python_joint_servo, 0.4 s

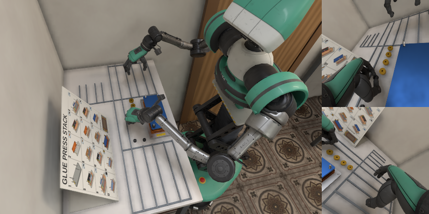R joints 2 36 13 129 39 -88 10, 432 -314 119, -1 0 -100, 100 8 -1, 73, tips 15 3 124, 24 91 126, 7 91 125, -10 40 66, -22 39 59. L joints 53 27 -66 97 49 -56 18, 483 -48 33, -7 -11 -99, -71 71 -3, 3, tips 18 -34 106, 18 -59 108, 6 -43 64, -10 -41 57, -21 -40 52. Torso joints 265. Base. Camera 585 576 948, -21 -59 -78, -97 25 6
right.servo_j([0.031, 0.630, 0.222, 2.254, 0.672, -1.531, 0.169])
right.gripper.move(0.073)
right.move_thumb(0.015, 0.003, 0.124)
right.move_index(0.024, 0.091, 0.126)
right.move_middle(0.007, 0.091, 0.125)
right.move_ring(-0.010, 0.040, 0.066)
right.move_little(-0.022, 0.039, 0.059)
left.servo_j([0.931, 0.471, -1.151, 1.689, 0.854, -0.982, 0.319])
left.gripper.move(0.003)
left.move_thumb(0.018, -0.034, 0.106)
left.move_index(0.018, -0.059, 0.108)
left.move_middle(0.006, -0.043, 0.064)
left.move_ring(-0.010, -0.041, 0.057)
left.move_little(-0.021, -0.040, 0.052)
torso.move(0.265)
base.move(0.000, 0.000, 0.000)

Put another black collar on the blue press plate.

right.servo_j([0.029, 0.630, 0.221, 2.256, 0.670, -1.531, 0.170])
right.move_thumb(0.015, 0.002, 0.124)
right.move_middle(0.006, 0.091, 0.125)
right.move_ring(-0.010, 0.040, 0.065)
right.move_little(-0.021, 0.039, 0.059)
left.servo_j([0.982, 0.585, -1.098, 1.943, 0.908, -1.132, 0.429])
left.gripper.move(0.000)
left.move_thumb(0.018, -0.038, 0.104)
left.move_index(0.019, -0.053, 0.105)
left.move_middle(0.006, -0.044, 0.063)
left.move_ring(-0.010, -0.042, 0.056)
left.move_little(-0.021, -0.041, 0.051)
